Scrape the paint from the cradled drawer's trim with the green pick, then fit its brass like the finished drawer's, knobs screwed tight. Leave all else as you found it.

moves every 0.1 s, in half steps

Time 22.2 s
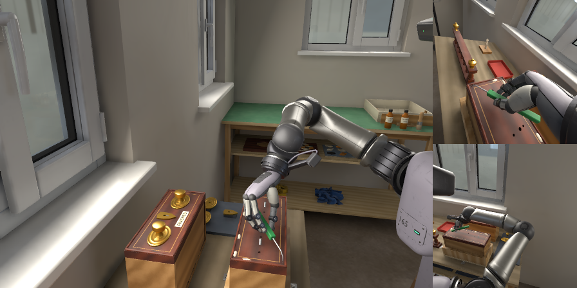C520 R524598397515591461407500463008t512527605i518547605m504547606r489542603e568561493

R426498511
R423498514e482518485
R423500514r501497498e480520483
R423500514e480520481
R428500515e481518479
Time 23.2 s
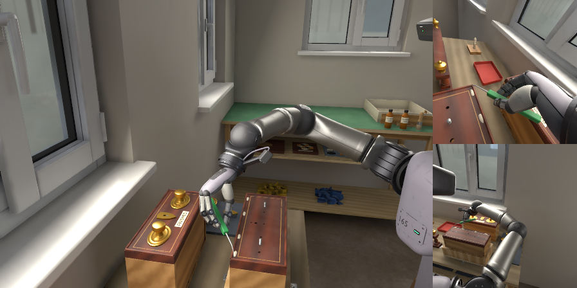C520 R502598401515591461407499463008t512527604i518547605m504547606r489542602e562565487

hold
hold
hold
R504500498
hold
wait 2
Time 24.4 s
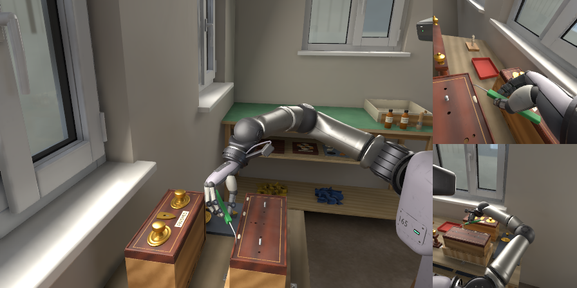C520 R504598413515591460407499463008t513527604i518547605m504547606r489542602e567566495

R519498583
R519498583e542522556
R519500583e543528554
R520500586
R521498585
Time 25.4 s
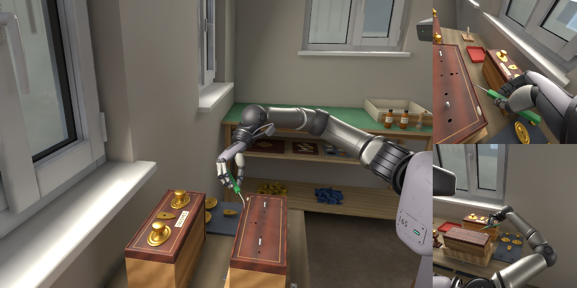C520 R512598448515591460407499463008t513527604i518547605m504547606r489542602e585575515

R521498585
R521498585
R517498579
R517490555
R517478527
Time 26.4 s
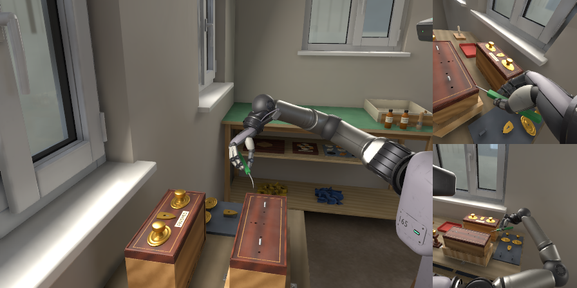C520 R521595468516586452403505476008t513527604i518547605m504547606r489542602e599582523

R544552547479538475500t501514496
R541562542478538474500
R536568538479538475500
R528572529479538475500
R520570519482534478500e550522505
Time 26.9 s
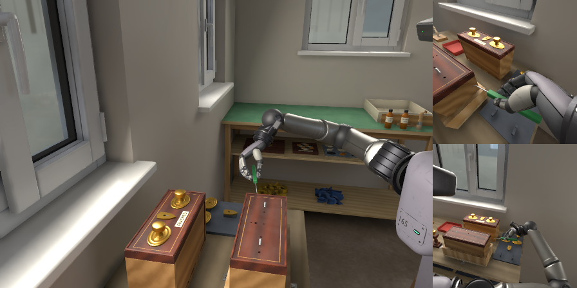C520 R528608476515575435402520500008t513527605i518547605m504547606r489542602e613591526

R512550510488524483500
hold
R502510501498506496500
hold
hold
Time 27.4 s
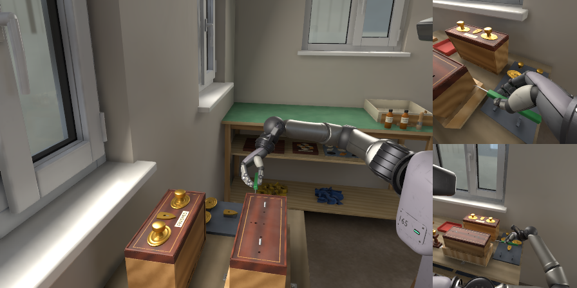C520 R529613477514571431404526507008t513527605i518547605m504547606r489542602e616592526

R500498497
hold
R500510497
R500530497
R500558497500502500500
R500584497501504498500
R500598497503506500500
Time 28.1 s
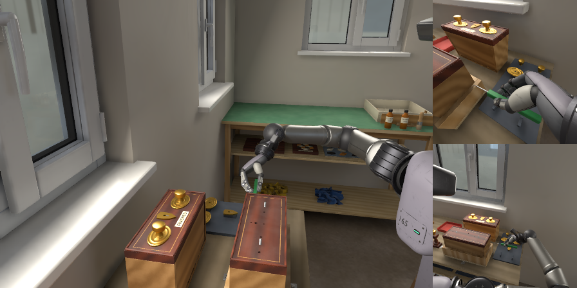C520 R529620477514571431404526508008t513527605i518547605m504547606r489542602e618593526

R500600497
R501590498502504501500
R501572498
R501550498
R498532499
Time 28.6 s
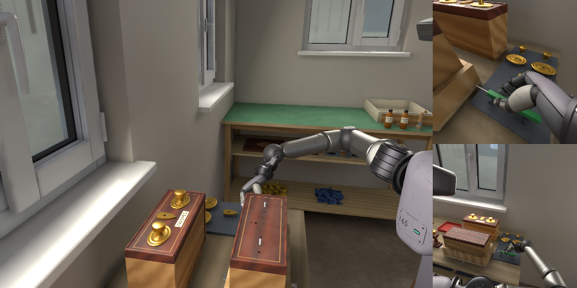C520 R529637477512572431404526511008t513527605i518547605m504547606r489542602e618594526

R496518499
R493508499
R493502499504502508500
R497500500506502521500
R501500498508502535500
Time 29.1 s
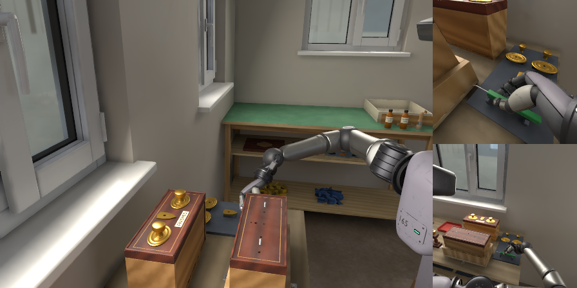C520 R528640477508573432403522512008t513527605i518547605m504547606r489541602e618594526

R505500497510502542500
R505500497508500540500
R505500497506500531500
R505500497503500518500
hold
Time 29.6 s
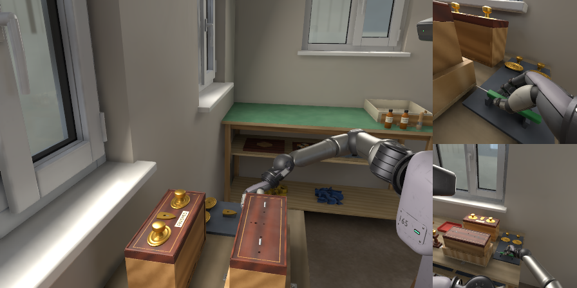C520 R528640477490576436401498513008t513527605i518547605m504547606r489541602e626596525

hold
hold
hold
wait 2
R498500499
hold
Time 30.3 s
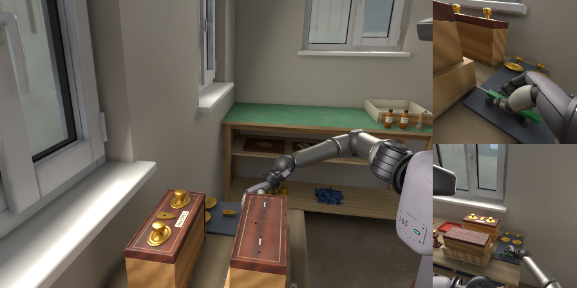C520 R528640477489576436401497513008t513527605i518547605m504547606r489541602e626596525

hold
hold
Rt500511496i499495498m500498499r500499500
Rt500504499i500498500m500499500r500499500
R500498497t500499500i500501500m500501500r500501500
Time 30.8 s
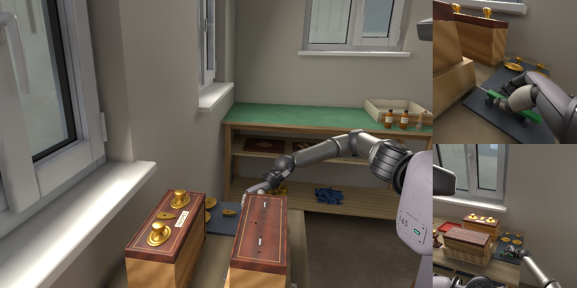C520 R528640477489576436401497513009t513527605i518548606m504547606r489542602e626596525

Rt500498500i500502500m500502500r500502500
Rt500497500i500503500m500504500r500504500
Rt500496500i500504500m500505500r500505500
Rt500491500i500511500m500512500r500515500
Rt500494500
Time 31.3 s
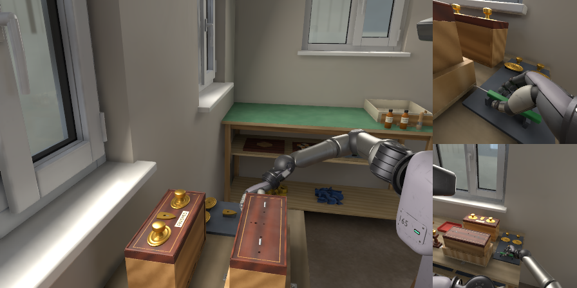C520 R528640477489576436401497513024t513520605i518556606m504556606r489552602e626596525

hold
Rr500507500
hold
hold
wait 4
R498494499
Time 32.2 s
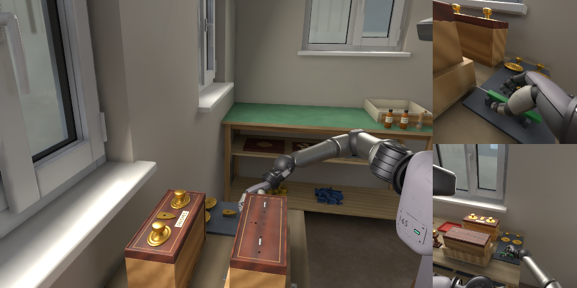C520 R528640477489576436401497513031t513518605i518561605m504561606r489561602e626596525

R498474499502500501500
R497454500504500501500
R481438510515502497500
R461432522526506493500t500497500i500503500m500503500r500503500
R438440537536508491500t499489500i500511500m500511500r500511500
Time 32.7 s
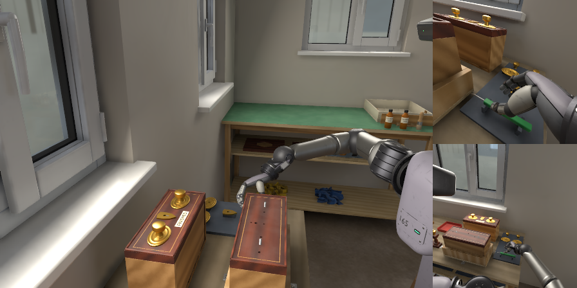C520 R526632479490580441401497513032t513517605i518561605m503561606r489562602e624595526

R425450547542508490500t500484500i500516500m500516500r501515500
R418464552543508489500r501513500
R414472554545508490500m500508499
R414482554545508490500
R413490555543508492500i500501500
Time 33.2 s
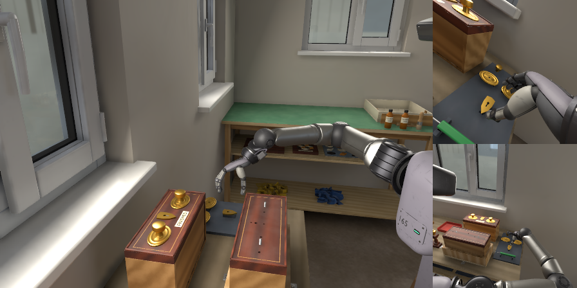C520 R510625490494594468402500518063t513502605i518577606m503577605r490577602e607588525

R414502554543508492500
R418514552542508490500
R436530540539508491500
R456538526534506494500
R476532514
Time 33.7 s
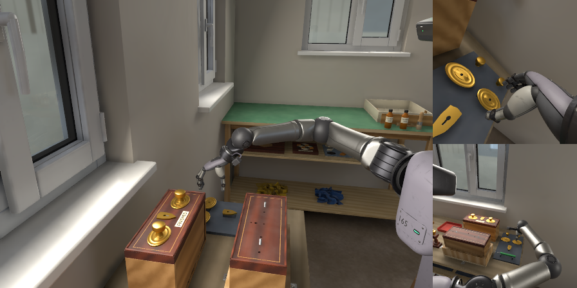C520 R495629501499600494403501523064t513501605i518577606m503578605r490577602e591583519

R491518505511502499500
hold
R501500498503500500500
hold
hold
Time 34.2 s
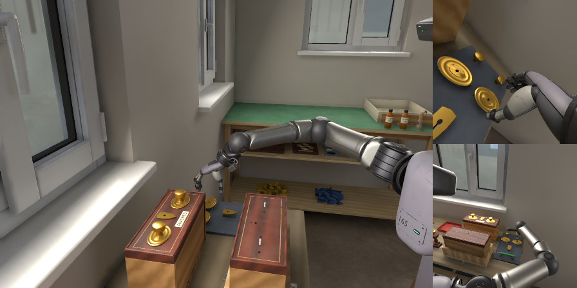C520 R494632502500600500403500524064t513501605i518577606m503578605r490577602e589583518

Rt500499500i500501500
Rt500497500i500504500m500502500r500494499
Rt500493500i501508500m501506501r500475493
Rt500490499i502510499m501509500r501459474
Rt500491499i502507499m502510500r502463461
Rr502480461
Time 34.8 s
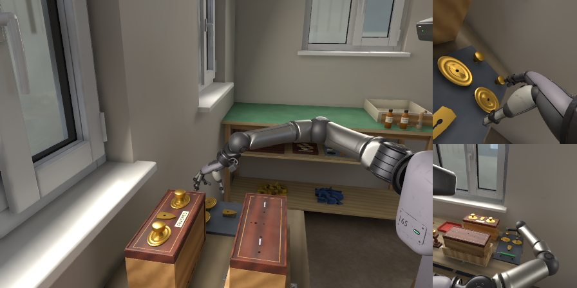C520 R494632502500600500403500524081t513491604i519588605m504586605r491538580e589583518

hold
Rr500501491
Ri500501500r500501497
R500506500t500510502i500492501m500492500r500500499
R498520499500498500500t500507502i500494501m500499500
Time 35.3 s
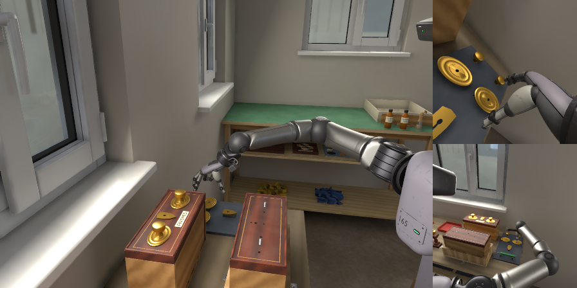C520 R494632502500600500403500524081t513491603i520587605m505588605r492534556e589583518

R497536500500496500500t500508502i500497501m500497500r500500498
R498548499500494500500t500504500i500496500m500495500r500500499
R500552500t500500499i500496500m500496500
R501546498t500500499i500497499m500495500r500500501
R501532498t500500499i500498499m500495500
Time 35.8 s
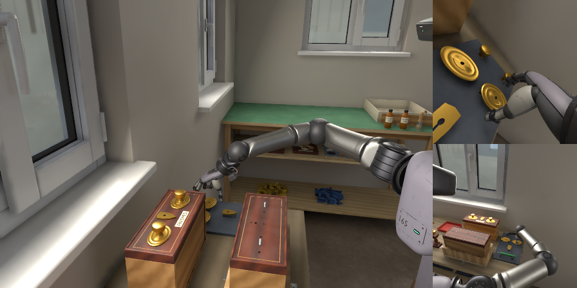C520 R493641502500600500402500521070t513498605i520579606m505582605r492534555e588584518

Rt500504500i500496500
Rt500505500i500495500m500495500
Rt500505500i500494500m500495500
Rt500504500m500495500
Rt500505500i500495500m500495500
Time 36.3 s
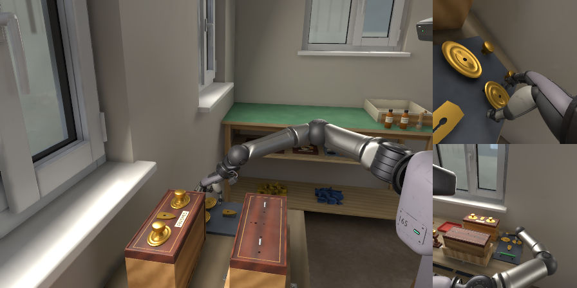C520 R493643502500600500402500521057t513504605i520572605m505574605r492534556e588585518

Ri500495500m500495500
Rt500504500i500495500m500495500
Rt500504500i500495500m500495500
Rt500504500i500495500m500495500
Rt500504500i500495500m500495500
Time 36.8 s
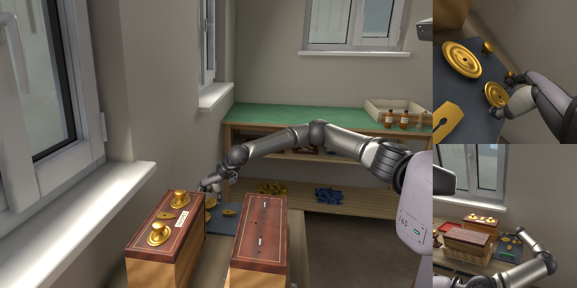C520 R493643502500600500402500521046t513509605i520566605m505567605r492534556e588585518

Rt500499500i500501500m500495500
Rt500503500i500499500m500499500
R501498498t500508500i500497500m500497499r500500498
R501494498t500513498i500494499m500495498
R501472498r500500497
R502444494t500513498i499493499m500493498
R507416472r500500498
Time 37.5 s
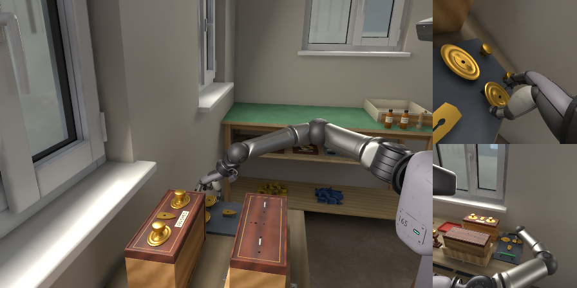C520 R493640502500600500402500521043t513511604i520565605m505566605r492534553e588584518

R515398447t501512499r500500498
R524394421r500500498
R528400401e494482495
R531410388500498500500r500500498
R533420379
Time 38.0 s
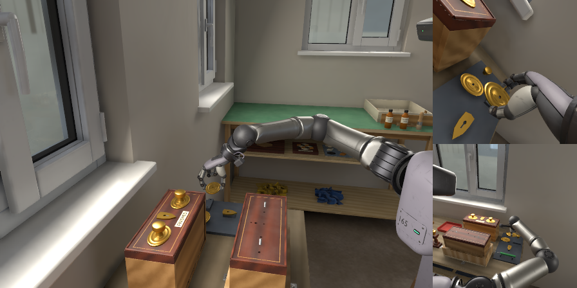C520 R497620487500600500402500521043t513510604i520565605m505565605r492534550e587580517

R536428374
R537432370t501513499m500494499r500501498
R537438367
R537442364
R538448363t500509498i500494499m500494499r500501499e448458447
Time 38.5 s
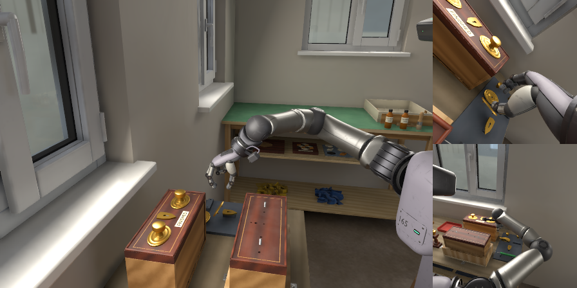C520 R504607461500600500402500520026t514521604i519560605m505560604r492535548e580572511

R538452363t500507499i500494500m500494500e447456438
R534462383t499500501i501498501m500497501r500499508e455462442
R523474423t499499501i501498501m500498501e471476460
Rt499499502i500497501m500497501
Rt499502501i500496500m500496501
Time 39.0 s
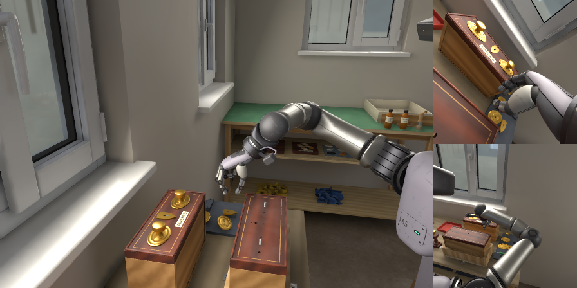C520 R510600441500600500402500520019t513524604i520555605m505555605r492534555e572566501

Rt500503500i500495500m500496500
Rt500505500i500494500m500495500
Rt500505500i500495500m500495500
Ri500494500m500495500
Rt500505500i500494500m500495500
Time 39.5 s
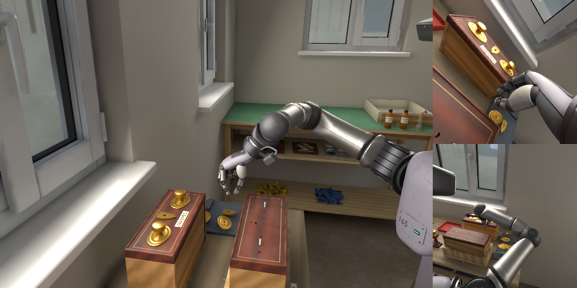C520 R510600440500600500402500520006t513529605i520547606m505548605r492534555e572566501

R502498501t500496500i500502500m500505500
R499492514500498500500t500492500i500511500m500510500
R497490532500496500500i500514500
R493512559500492500500i500509500
R491542580500488500500
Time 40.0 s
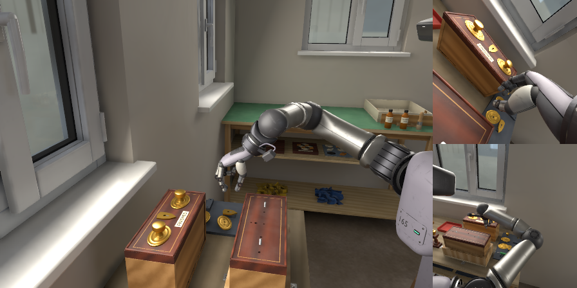C520 R509599445500600500402500518021t513523605i520557606m505556605r492534555e574567504

R488570594500486500500
R488586596500484500500
R489596592502484501500
R491602589502484501500
R492606582502484501500
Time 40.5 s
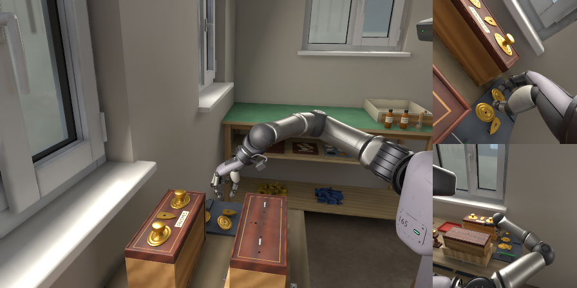C520 R506616464500600500400500508022t513523605i520557606m505556605r492534555e584577515

R491608573500486500500
R495600553500488500500
R496584533500490500500
R499556514
hold
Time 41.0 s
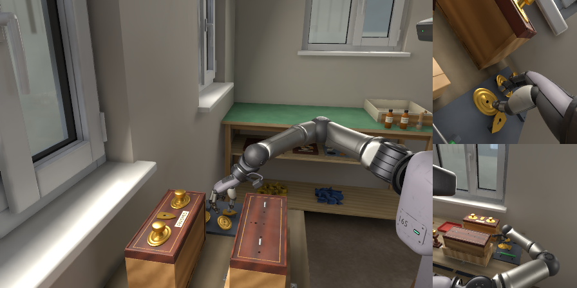C520 R505635474500600500400500499022t513523605i520557606m505556605r492534555e590583519

hold
hold
hold
R504508498502496501500
R505516497502492501500
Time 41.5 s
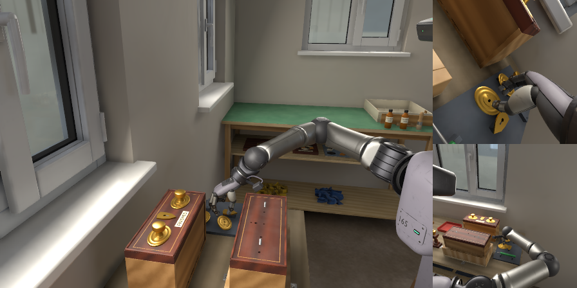C520 R505637475500600500400500498022t513523605i520557606m505556605r492534555e590583519

R505518497
R504514495
R503508497
hold
hold
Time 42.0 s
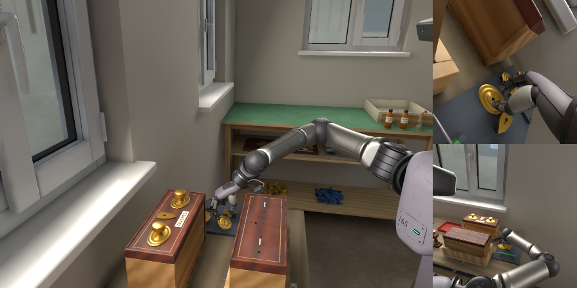C520 R506640474500600500400500495022t513523605i520557606m505556605r492534555e590584519

hold
R501500498
R500504497
R500508497500498497500
R500510497
R498512499
R500510500500500500500
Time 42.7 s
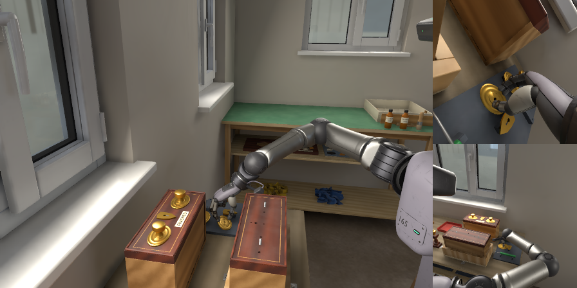C520 R506641474501600500400501494022t513523605i520557606m505556605r492534555e589584519

R500510500
R501508498
R501508498
R501506498
R501498498
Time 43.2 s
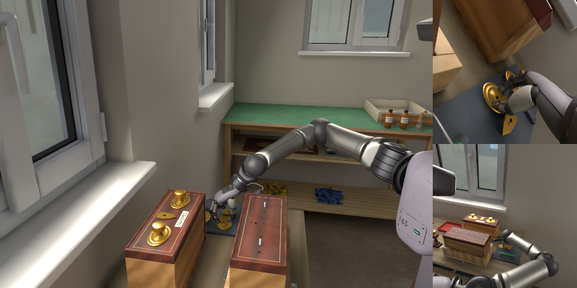C520 R505643474500600500400500495022t513522605i520557606m505556605r492534555e589584518

hold
Rt500499500
hold
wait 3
R501496498500502503500
R501492498
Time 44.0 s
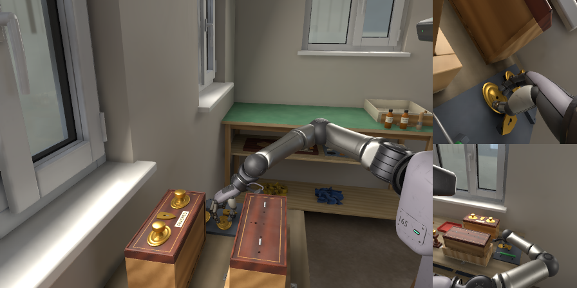C520 R505643474500600500400500495022t513522605i520557606m505556605r492534555e589584519

R501488498t500497500i500504500m500504500
R501484498t500488500i500512500m500512500
R501480498t500483500i500517500m500517500
R501476498
R500472497
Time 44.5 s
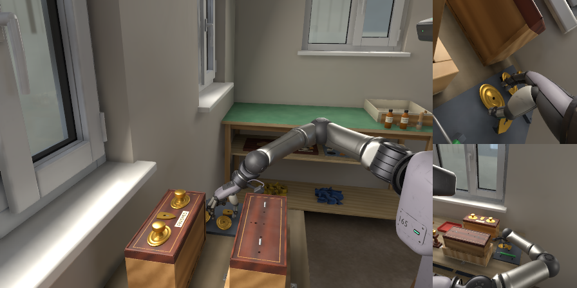C520 R505639474499600500400499496054t512506605i520573606m505572605r492534555e590584519

R500472497
R501474498
R501478498
R501482498
hold
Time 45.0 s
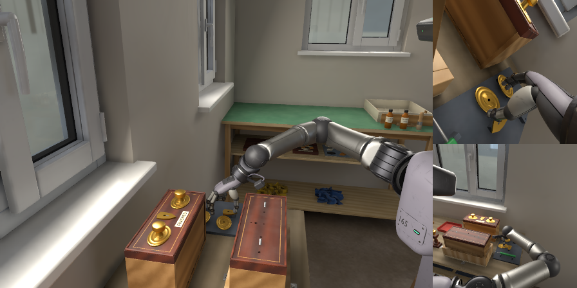C520 R505635474499600500400499496057t512504605i520574606m505574605r492534555e590583519

hold
hold
hold
R500522497501502498500
R498544499501506498500t500504500i500498500m500496500
R498558499t500505500i500497500m500495500
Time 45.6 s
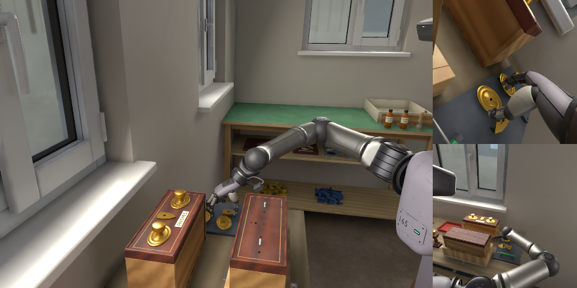C520 R505639474500600500400500497055t513506605i520573606m505572605r492534555e590583519

R498554499i500496500m500495500
R501536498t500504500i500497500m500495500
R501520498t500504500i500496500m500495500
Rt500504500i500496500m500495500
Rt500504500i500496500m500495500
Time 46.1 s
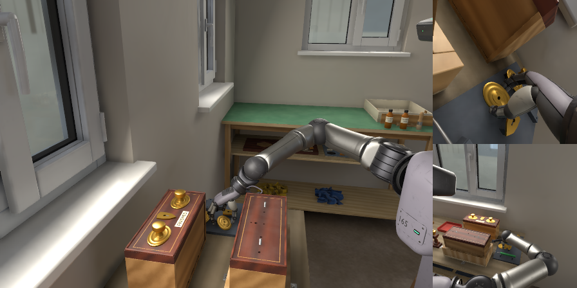C520 R505645474500600500400500498042t513512605i520568606m505565605r492534555e588584518

Rt500504500i500495500m500495500
Rt500504500i500495500m500494500
Rt500504500i500494500m500500499
Rt500504500i500494500m500502500
Rt500492500i500510500m500513500
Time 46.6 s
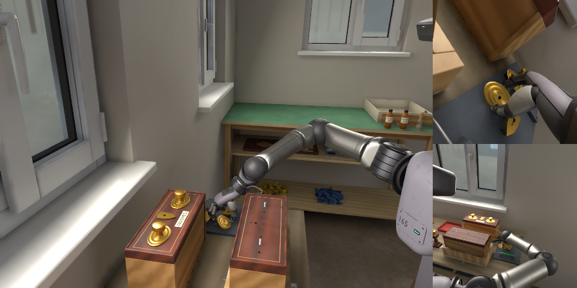C520 R505645474500600500400500498035t512514605i520561606m505563605r492534555e588584518

Rt500488499i500515499m500512500
Rt500487499i499516499
Rt500493499i500506499
Rt500499500i500499500m500505500
Rt500502500m500505500
